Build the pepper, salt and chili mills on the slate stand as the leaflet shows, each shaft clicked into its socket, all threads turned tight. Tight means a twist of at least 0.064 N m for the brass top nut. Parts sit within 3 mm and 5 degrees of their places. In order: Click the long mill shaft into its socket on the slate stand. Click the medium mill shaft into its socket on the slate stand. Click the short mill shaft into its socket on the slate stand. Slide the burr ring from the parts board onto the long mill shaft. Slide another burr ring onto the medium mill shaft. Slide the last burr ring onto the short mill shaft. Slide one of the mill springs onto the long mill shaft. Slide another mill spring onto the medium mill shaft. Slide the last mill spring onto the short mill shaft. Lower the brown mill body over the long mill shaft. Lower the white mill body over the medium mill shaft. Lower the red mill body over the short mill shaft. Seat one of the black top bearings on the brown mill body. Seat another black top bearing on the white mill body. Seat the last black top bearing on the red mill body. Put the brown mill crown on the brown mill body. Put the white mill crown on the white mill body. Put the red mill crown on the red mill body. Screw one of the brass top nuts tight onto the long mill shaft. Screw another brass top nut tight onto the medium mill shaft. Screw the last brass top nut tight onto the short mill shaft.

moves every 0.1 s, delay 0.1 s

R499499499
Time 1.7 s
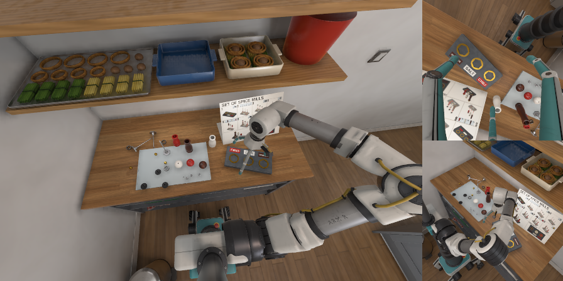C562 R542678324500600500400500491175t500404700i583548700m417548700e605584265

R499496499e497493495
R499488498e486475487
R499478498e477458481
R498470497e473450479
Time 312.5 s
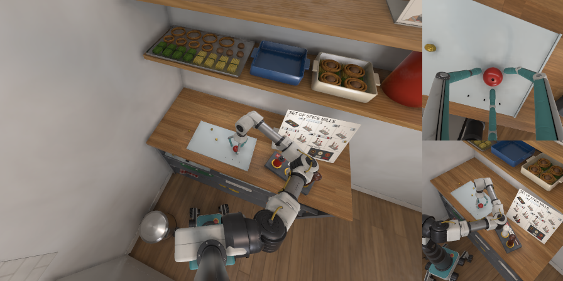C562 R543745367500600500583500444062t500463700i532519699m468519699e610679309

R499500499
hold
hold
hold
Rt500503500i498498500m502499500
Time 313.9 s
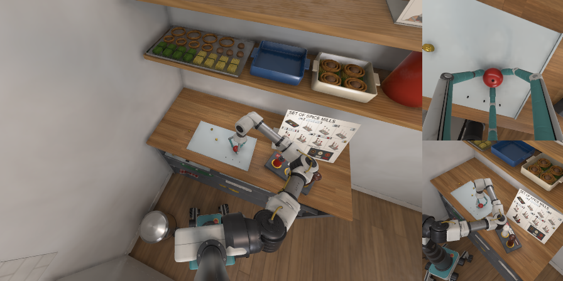C562 R543746367500600500583500444047t500471700i526515700m474515700e610679309

Ri482490494m517490495
hold
Rm517490495
hold
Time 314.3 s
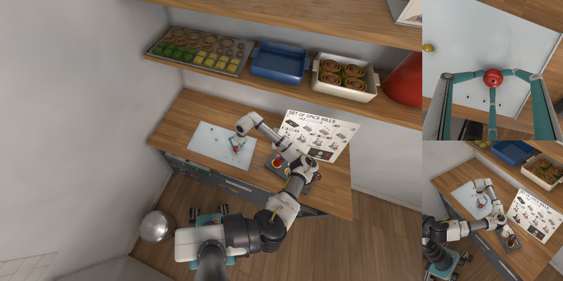C562 R543746367500600500583500444044t500473699i525515699m474515699e610679309

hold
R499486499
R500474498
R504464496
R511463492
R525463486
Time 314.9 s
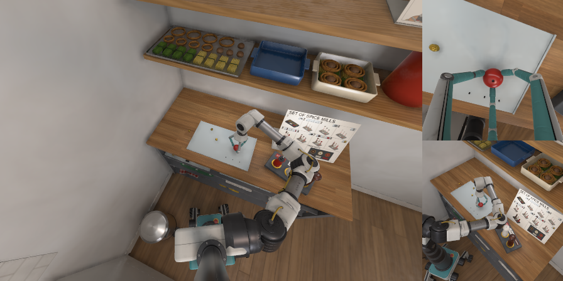C562 R543739367500600500583500444044t500473699i525515699m474515699e610677310

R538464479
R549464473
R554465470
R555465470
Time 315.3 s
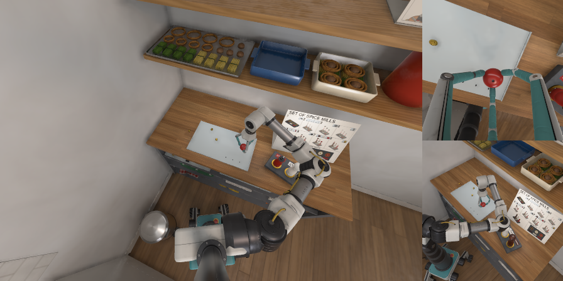C562 R554727361500600500583500444044t500473699i525515699m474515699e619671302

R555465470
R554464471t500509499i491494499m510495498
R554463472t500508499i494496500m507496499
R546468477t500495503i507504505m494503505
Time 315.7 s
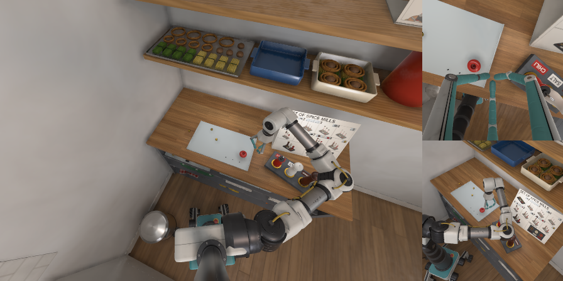C562 R573716352500600501583500444007t500488696i507505694m492505694e630664286

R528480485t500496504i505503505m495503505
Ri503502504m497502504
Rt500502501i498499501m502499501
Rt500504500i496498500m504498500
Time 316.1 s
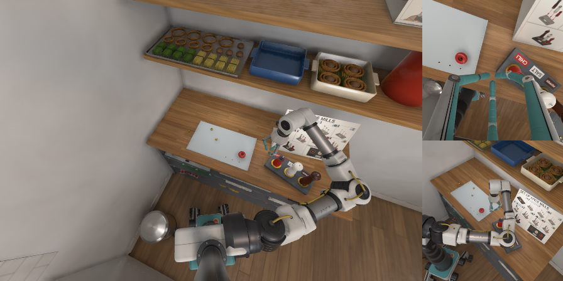C561 R584708346500600501583501444014t500486699i511507699m489506699e634659277

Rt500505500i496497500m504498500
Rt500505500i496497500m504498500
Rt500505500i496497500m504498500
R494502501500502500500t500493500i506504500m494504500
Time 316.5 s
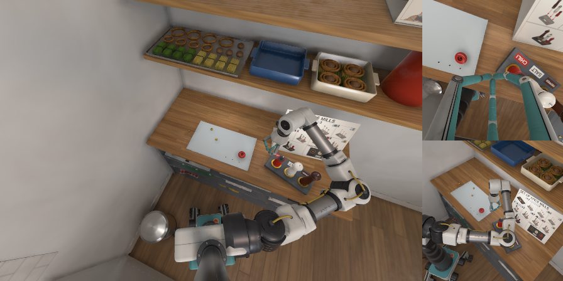C562 R585708346500600500583500444002t500492699i506503700m494504699e634659277

R485508504500505499500t500487500i512507500m488507500
R474517508499510499500t500482500i516509500m484509500
R464524512499515498500t500483500i516509500m484509500
R459527515498519497500t500483500i515509500m485508500
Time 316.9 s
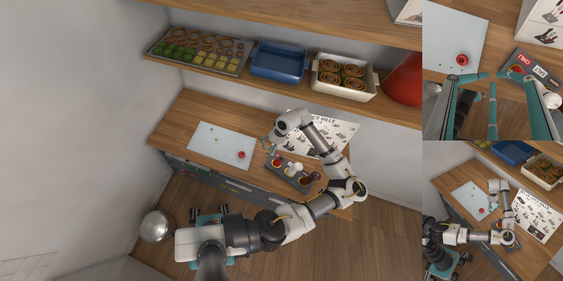C561 R582710347500600500581500441021t500483700i514508700m486509700e633661280

R458527515498521497500t500485500i514508500m486508500
R459526514497522497500
R461526514497523498500
R460526513497522498500
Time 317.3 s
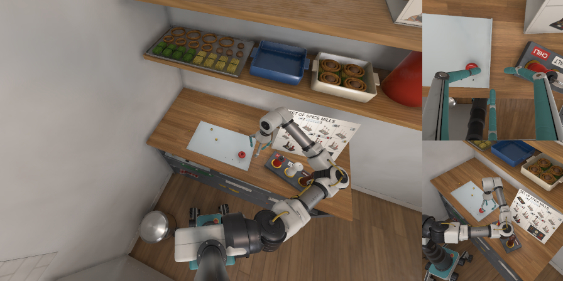C562 R568720352503600496563495423067t500460700i535520700m466520700e626667293

R459527514497521498500e473515531
R461525513498518498500e476508527
R468521511499514499500e481503521
R478513507
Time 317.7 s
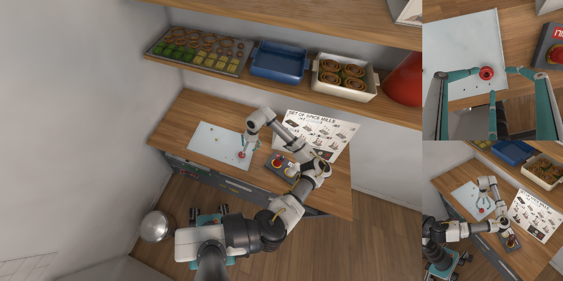C562 R555730357504599491542490410070t500459700i536520700m464521700e616672304

R488506503500504500500
hold
hold
hold
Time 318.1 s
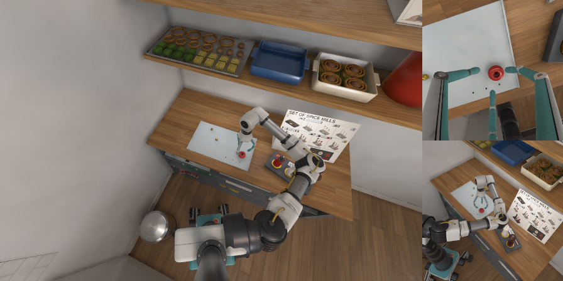C562 R550733359504599490535489407070t500459700i536520700m464521700e613673308

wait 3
R500508499
R500516500
R501521500
R500520500
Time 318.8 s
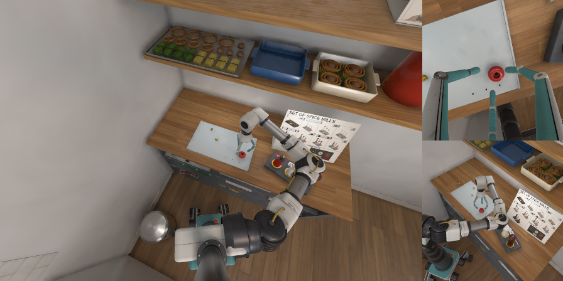C562 R550736359504599490535489407070t500459700i536520700m464521700e613674308

R499518499
R499516498
R499514499
R499511499
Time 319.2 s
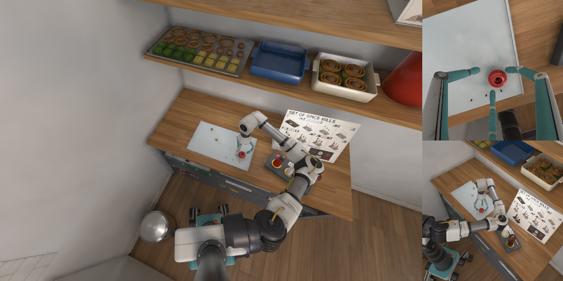C562 R550743359504599490535489407070t500459700i536520700m464521700e613676307

R499507499
hold
hold
hold
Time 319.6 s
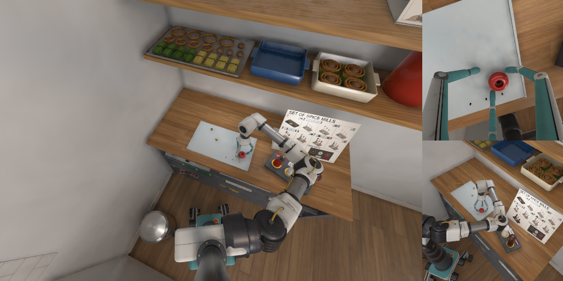C562 R550746359504599490535489407070t500459700i536520700m464521700e613677307

Ri493496500m507496500
hold
Ri493496500m507496500
Ri495498500m505497500
Ri493497499m507496499
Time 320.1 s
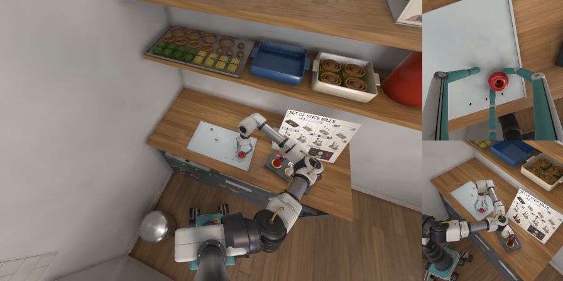C562 R550746359504599490535489407061t500459700i530517700m470517700e613677307

Ri490497498m509497499
Rm510498498
Ri489499498m511499498
Ri489500498m511501498
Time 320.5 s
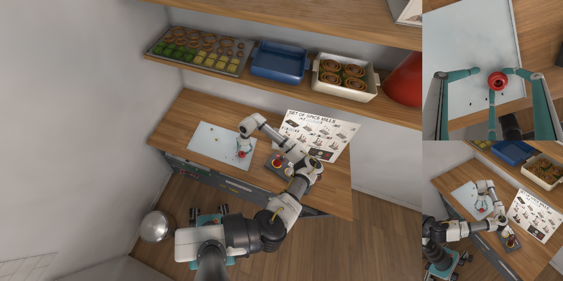C562 R550746359504599490535489407059t500459700i529515700m470515700e613677307

Ri488501498m512501498
hold
hold
R499486499
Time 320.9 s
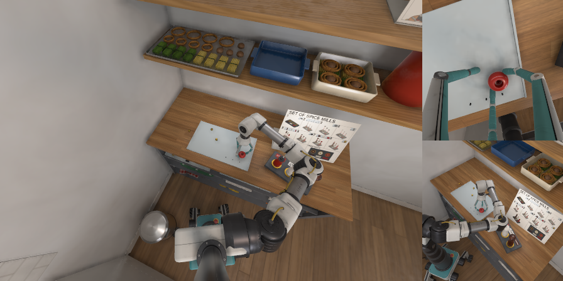C562 R550746359504599490535489407060t500459700i529517700m471517700e613677307

R499475499
R499469499502499501500
R498473497505498502500
R495480498510497504500
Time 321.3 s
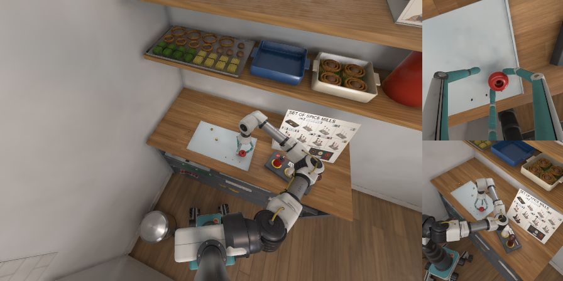C562 R550740359504599491535490407060t500459700i529517700m471517700e613675307

R490485498515495506500
R486491498518494508500
R483494498519493510500
R482497499520493510500
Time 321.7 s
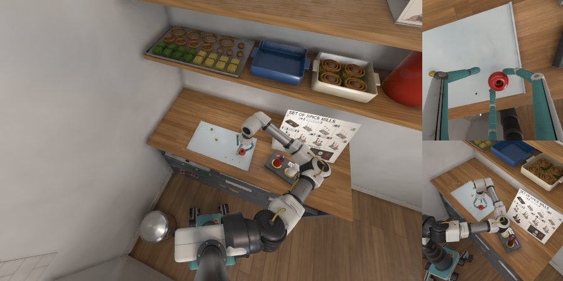C562 R547735360498600506540506409060t500459700i529517700m471517700e618673302

R482499499520493511500
R482499500521493511500
R483499500520493512500
R483500500520493512500
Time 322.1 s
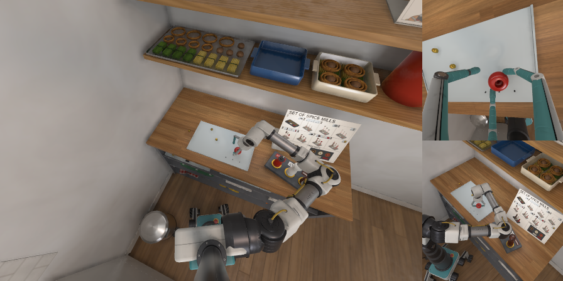C562 R541734362487596525545529415060t500459700i529517700m471517700e625673293

R484500500520493512500
R484500500520493513500
R485500501519493513500
R485500501519493514500
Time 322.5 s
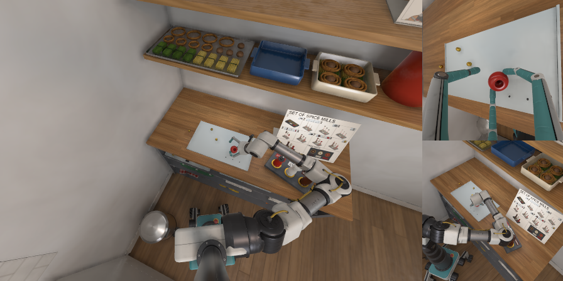C562 R534734364469582548545557431060t500459700i529518700m471517700e631672282

R484500503518493514500
R484500503518493514500
R483500504518493515500
R482501505518493515500
